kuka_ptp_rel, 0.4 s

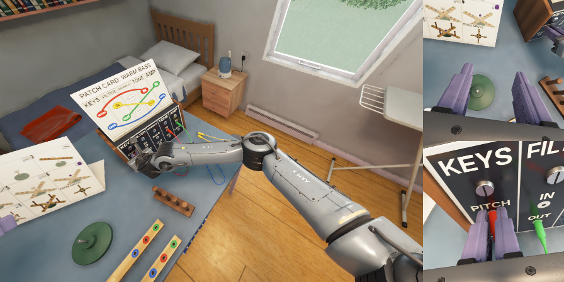R joints 74 10 -90 75 -26 -44 -77, 687 94 110, 78 29 -56, 35 -94 0, 11. L joints 137 77 -103 133 -81 0 -39, 459 328 355, 64 -8 -77, -12 -99 1, 50. Torso joints 684. Base. Camera 224 -36 688, 51 -29 -81, -49 -87 0

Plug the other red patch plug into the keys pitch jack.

R: PTP_REL {A1 0.00, A2 0.08, A3 -0.03, A4 0.10, A5 0.04, A6 -0.02, A7 0.01}
R: GRIP(25.8)
SET_base({forward -0.3, left -0.1, turn_left -0.02})
